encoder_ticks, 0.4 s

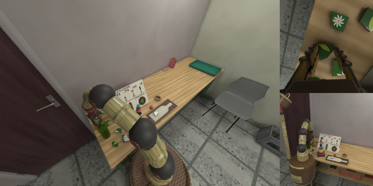R joints -14 31 28 80 0 41 -10, 646 159 29, -1 0 -100, 40 -92 0, 44. Torso joints 176. Base. Camera 42 141 890, 54 -46 -70, -64 -77 1
1885,2403,2369,2955,2053,2512,1938,44,176,0,0,2048

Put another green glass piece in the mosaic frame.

1884,2265,2387,3049,2046,2418,1932,39,176,0,0,2048
